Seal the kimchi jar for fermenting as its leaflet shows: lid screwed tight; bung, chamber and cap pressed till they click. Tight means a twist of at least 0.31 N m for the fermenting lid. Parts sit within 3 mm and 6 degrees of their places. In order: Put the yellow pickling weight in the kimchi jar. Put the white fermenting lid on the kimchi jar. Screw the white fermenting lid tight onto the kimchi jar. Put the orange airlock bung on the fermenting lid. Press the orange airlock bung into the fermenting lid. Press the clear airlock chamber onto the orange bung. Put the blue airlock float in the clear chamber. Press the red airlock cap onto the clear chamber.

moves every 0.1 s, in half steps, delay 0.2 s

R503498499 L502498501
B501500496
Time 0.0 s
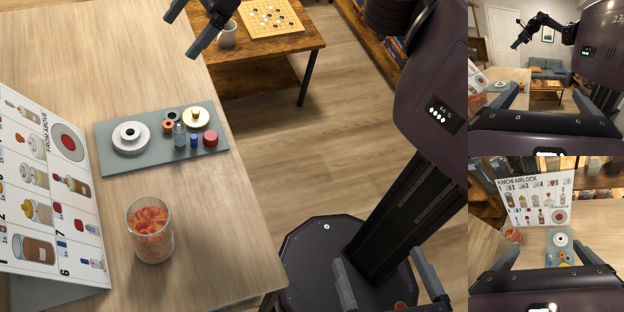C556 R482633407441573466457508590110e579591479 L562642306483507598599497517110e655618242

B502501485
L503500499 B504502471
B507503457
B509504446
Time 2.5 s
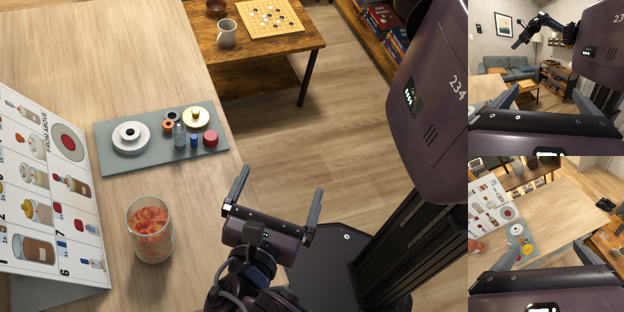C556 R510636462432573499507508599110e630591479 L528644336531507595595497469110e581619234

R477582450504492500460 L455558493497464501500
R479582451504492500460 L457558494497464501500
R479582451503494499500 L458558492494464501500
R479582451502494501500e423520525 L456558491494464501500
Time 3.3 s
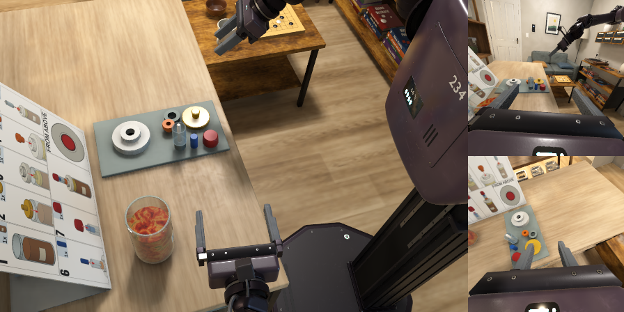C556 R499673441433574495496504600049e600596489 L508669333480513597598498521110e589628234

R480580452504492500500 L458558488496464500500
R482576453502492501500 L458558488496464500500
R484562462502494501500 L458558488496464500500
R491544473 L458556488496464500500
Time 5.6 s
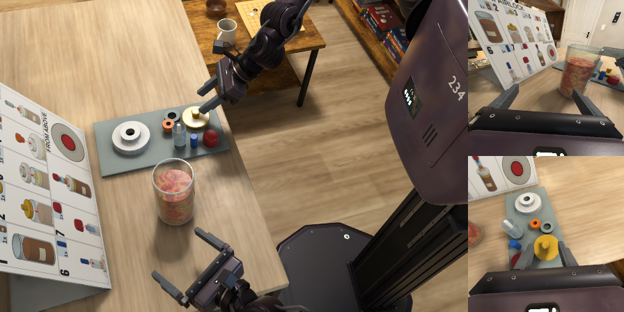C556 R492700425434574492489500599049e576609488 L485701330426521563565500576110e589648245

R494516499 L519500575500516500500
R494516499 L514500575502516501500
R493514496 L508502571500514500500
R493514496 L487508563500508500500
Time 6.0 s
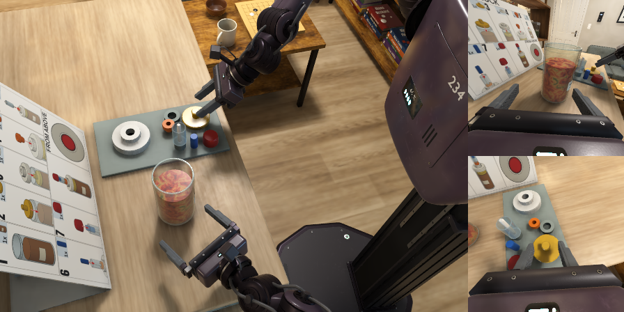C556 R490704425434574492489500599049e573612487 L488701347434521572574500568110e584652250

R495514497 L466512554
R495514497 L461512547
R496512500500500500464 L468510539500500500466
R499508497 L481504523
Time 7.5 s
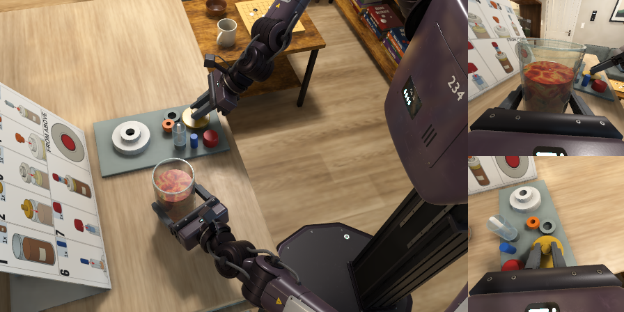C556 R487709425434574492488500599020e570615486 L479704363436521574576500565085e574658263

R501426494
R501420487502498501500
R501418468502490501500
R501420449500482500500
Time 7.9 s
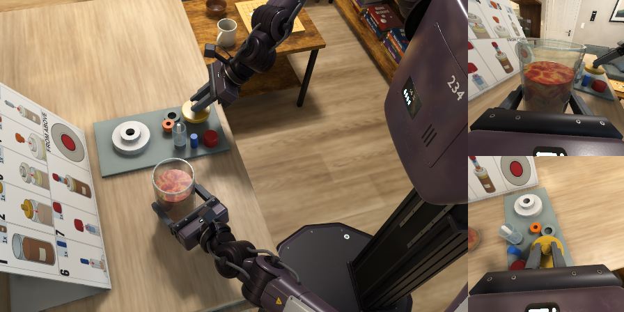C556 R487697424434575492488500599020e574609488 L479704363436521574576500565085e574658263

R501426434500478500500
R500434425500478500500e460502489
R502446414500476500500e445504482
R502458407500474500500
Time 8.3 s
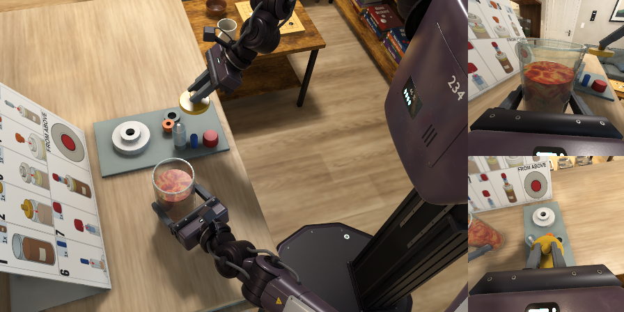C556 R487680412435575483475500597020e570608487 L479704363436521574576500565085e574658263

R503468401500474500500
R503474401499476502500
R501478400499476502500
R503480401500476500500
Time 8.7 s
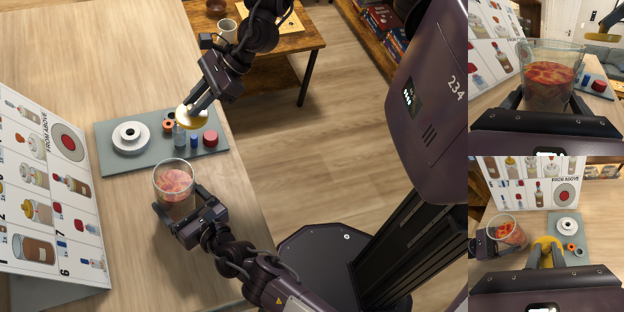C556 R487672391440575471457500590020e556611480 L479704363436521574576500565085e574658263

R504484406500478500500e432502450
R503486419499480502500e448502456
R504500448499488502500
R503512476500494500500
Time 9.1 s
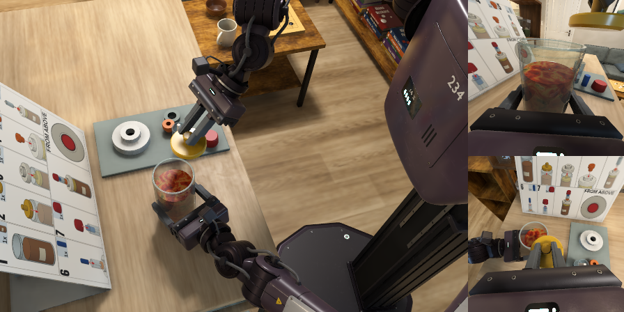C556 R487669370446574461441500581020e541612469 L479704363436521574576500565085e574658263

R503510492
hold
hold
hold
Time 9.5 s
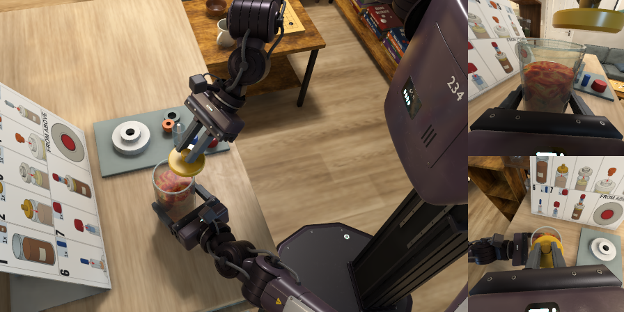C556 R487670365448574459438500578020e539614467 L479704363436521574576500565085e574658263

R491498492
R478500482
R474504477
R476506478
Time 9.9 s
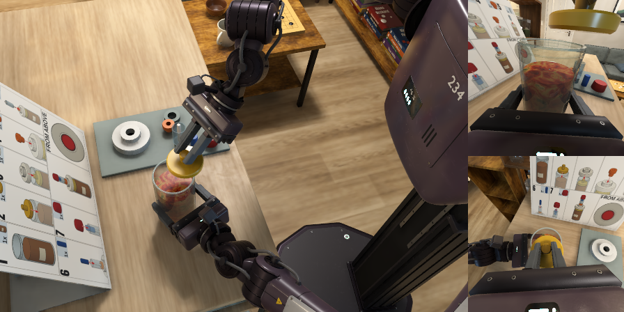C556 R484671363448574459438500578020e538614465 L479704363436521574576500565085e574658263

R486508484
R495510492
R501512498
R504514500
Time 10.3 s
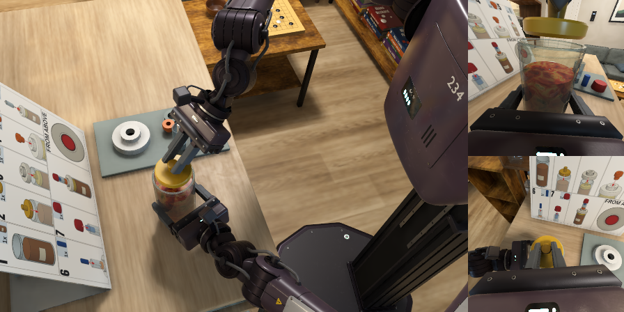C556 R480673359448574459438500578020e535616462 L479704363436520574576500565085e574658263

R503518502
R502520501
R503522499
R503522499
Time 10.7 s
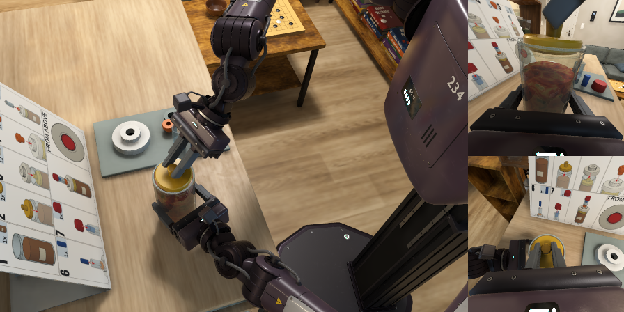C556 R480677359447574459438500578020e535618462 L479704363436520574576500565085e574658263

R503522499
R504520500
R504516500
R502508501
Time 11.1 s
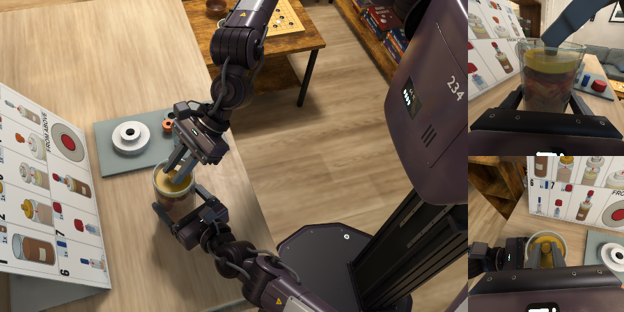C556 R480683359448574459438500578020e536620462 L479704363436520574576500565085e574658263

hold
hold
R503498499500500500512
hold
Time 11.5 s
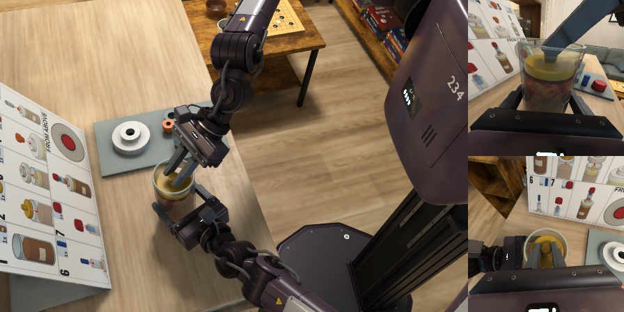C556 R480684359448574459438500578020e536621462 L479704363436521574576500565085e574658263

hold
hold
hold
hold
R503496499
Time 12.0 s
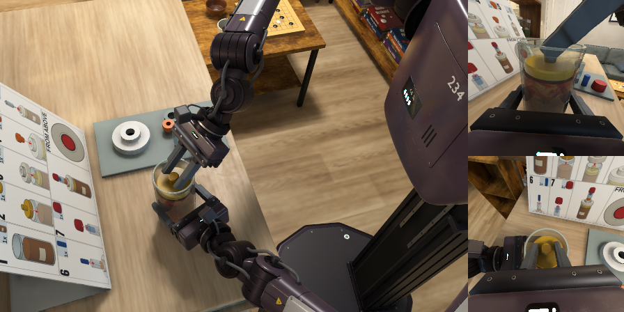C556 R480684359448574459438500578032e536621462 L479704363436521574576500565085e574658263

R503480502
R505462503500500500540
R504456509
R498460518500502500500
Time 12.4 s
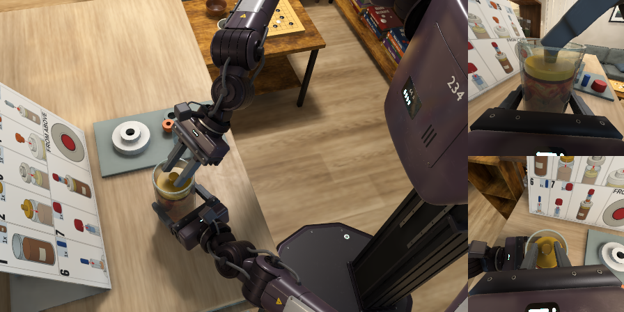C556 R481680359448574458438500578032e536619462 L479704363436520574576500565085e574658263

R481472542500508500500
R467486564499514502500
R456498578498518503500e530484535
R452510585499518502500e531490533
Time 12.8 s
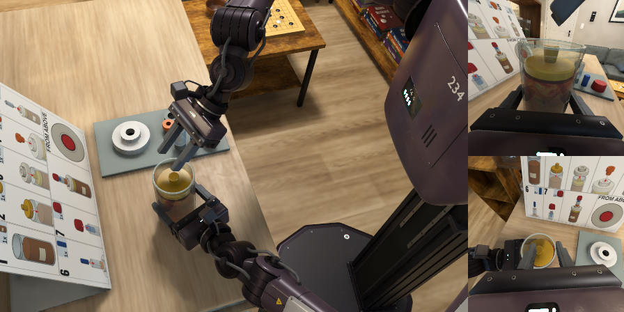C556 R476674368445574461443500582054e540616467 L479704363436520574576500565085e574658263

R450522584499518502500e529502525
R455538580498518503500e526508519
R459552573500520504500
R459558569500520504500
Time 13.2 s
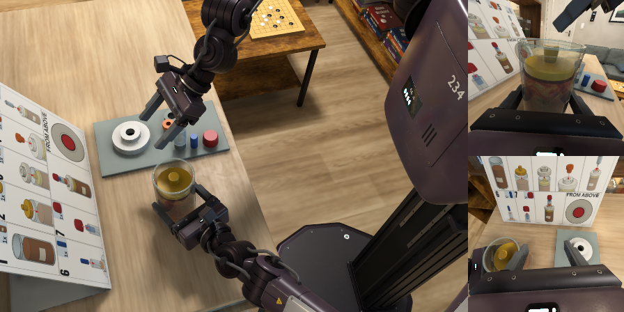C556 R465679387439573469455500589072e547615473 L479704363436520574576500565085e574658263

R463564567498520503500
R466562562498518503500
R473552551501514503500
R481538538501510503500
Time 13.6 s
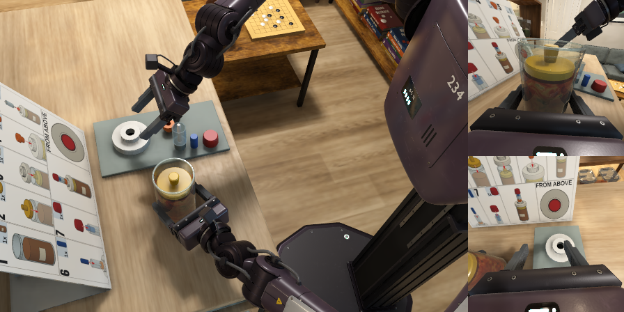C556 R456693402433571478469500595072e549619474 L479704363436520574576500565085e574658263

R491520518499506502500
R500504504
hold
hold
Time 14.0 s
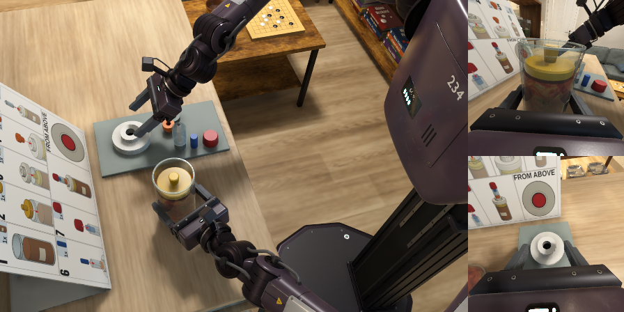C556 R453699407431570481473501596072e549621474 L479704363436520574576500565085e574658263

R493518496
R483536494
R482542491
R484536492502500501460
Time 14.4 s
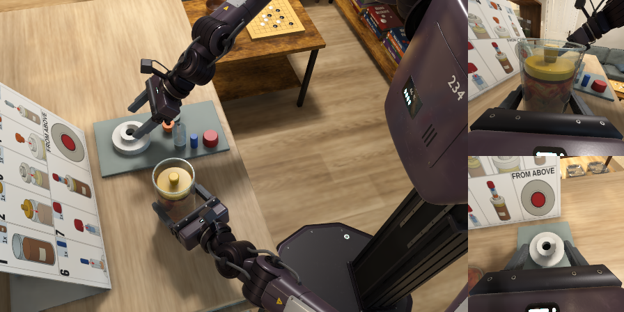C556 R451703407431570481473500596072e547623472 L479704363436520574576500565085e574658263

R490522496502500501460
R498508499500500500460
R501500498
R501498498500500500460
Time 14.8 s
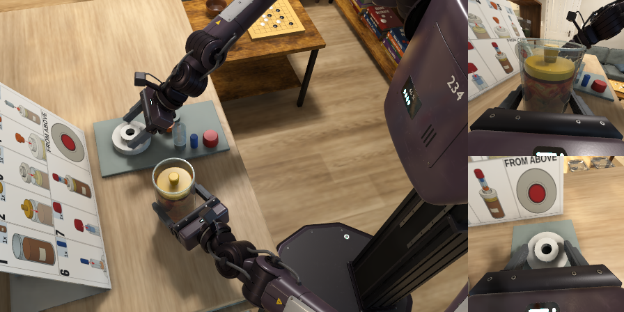C556 R448709406431570481473500596065e545626469 L479704363436520574576500565085e574658263

R501498498500500500460
R503498499500500500490
R503498499500500500490
R503498499499500502490
hold
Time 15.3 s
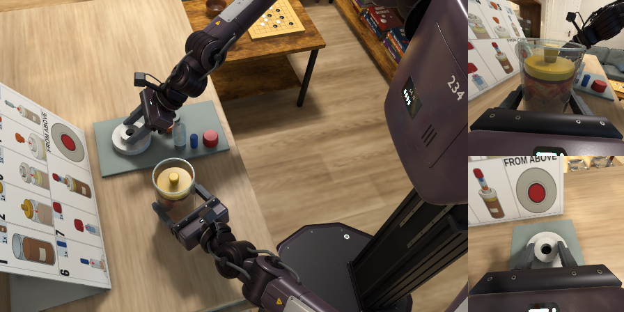C556 R448709406432570481473500596046e545626469 L479704363436520574576500565085e574658263

R503498499500500500500
hold
hold
hold
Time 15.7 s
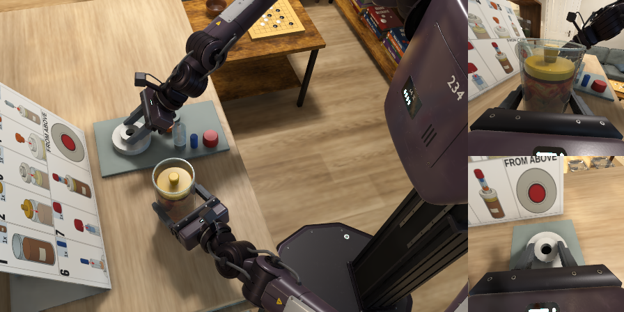C556 R448709406431570481473500596046e545626469 L479704363436520574576500565085e574658263

hold
R503470499
R506442494
R519426481500494500500
R533424466500488500500
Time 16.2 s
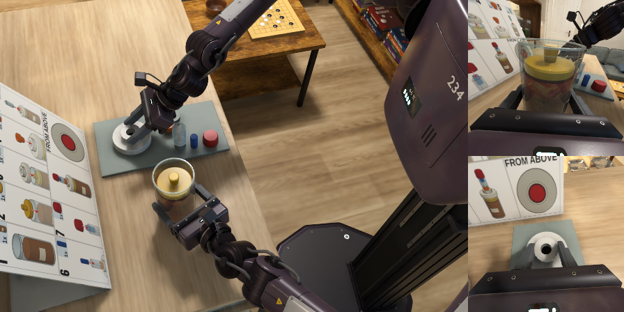C556 R448705406431570481473500596046e546624470 L479704363436520574576500565085e574658263

R539418456500486500500e504470512
R545418450500484500500e503468511
R550420446500482500500
R552424443500480500500
